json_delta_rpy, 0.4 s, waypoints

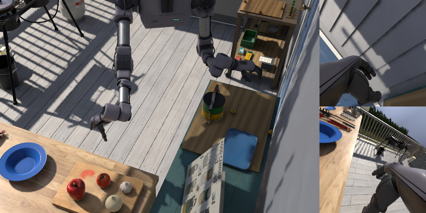R 577 -420 141, 13 -3 -99, -84 -53 -9, 96, tips 15 -12 123, 26 105 124, 5 106 125, -16 106 122, -40 102 103. L 373 459 227, 12 55 -83, -20 -81 -56, 40, tips 15 -19 125, 23 -74 125, 5 -74 125, -11 -40 66, -27 -38 59. Base. Camera 1763 -292 1500, -70 11 -71, 15 99 1

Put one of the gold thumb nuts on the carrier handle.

{"right": {"position": {"x": -0.1, "y": 0.2, "z": -0.3}, "thumb": {"thumb_x": 0.0, "thumb_y": 0.1, "thumb_z": 0.0}, "index": {"index_x": 0.0, "index_y": -0.1, "index_z": 0.0}}, "left": {"position": {"x": 45.9, "y": 12.3, "z": -20.9}, "rotation": {"roll": 3.0, "pitch": 8.1, "yaw": -25.4}, "thumb": {"thumb_x": 0.1, "thumb_y": 0.1, "thumb_z": 0.0}, "index": {"index_x": -0.5, "index_y": 0.1, "index_z": 0.0}, "middle": {"middle_x": 0.0, "middle_y": 0.5, "middle_z": 0.0}, "ring": {"ring_x": -0.2, "ring_y": -0.5, "ring_z": -0.1}, "little": {"little_x": -0.3, "little_y": 0.0, "little_z": -0.4}}, "base": {"forward": -0.2, "left": -0.2, "turn_left": 0.0}}
